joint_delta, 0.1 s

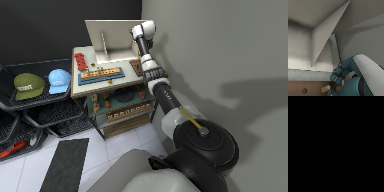R joints 73 34 47 -2 -79 24, 612 -632 91, 3 -3 -100, 62 -78 5, 17, tips 15 31 124, 24 63 125, 6 63 125, -10 40 66, -21 39 60. Torso joints 244. Base. Head -46 45. Camera 110 -64 456, 40 -51 -76, -71 -70 9

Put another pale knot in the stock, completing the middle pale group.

R481503498504522511501t500500499i500500500m500500500r500500500l500500500 B500500500
